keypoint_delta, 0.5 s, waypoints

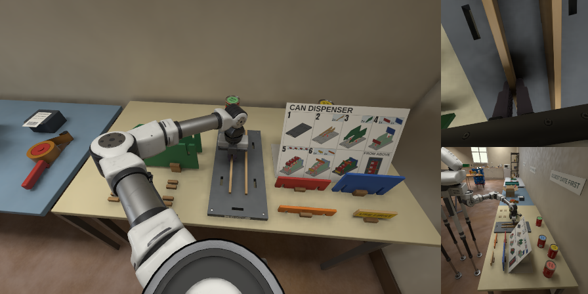R 48 607 482, 0 100 -1, 100 0 -9, 8. Base. Head -5 48. Camera 648, 0 74 67, 100 0 0

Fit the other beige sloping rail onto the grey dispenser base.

R500503500476500502524500498 B500500500 E500500
